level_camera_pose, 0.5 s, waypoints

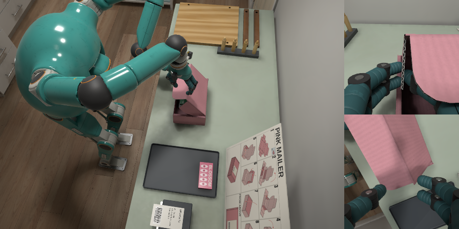R 13 856 632, 9 100 4, 87 -6 -48, 43, tips 0 -30 146, 12 30 147, -12 30 146. L 35 963 806, 88 45 -12, -15 4 -99, 0, tips 0 8 144, 12 -5 146, -12 -5 146. Base. Camera 1095, -3 86 51, 100 3 0
R503714408509600504587494452043t500500500i500500500m500500500 L509741451588545488485504401000t500500500i500500500m500500500 B500500500

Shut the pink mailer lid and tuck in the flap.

R503713419493600503599507488043 Lt500475485i500522487m500519491
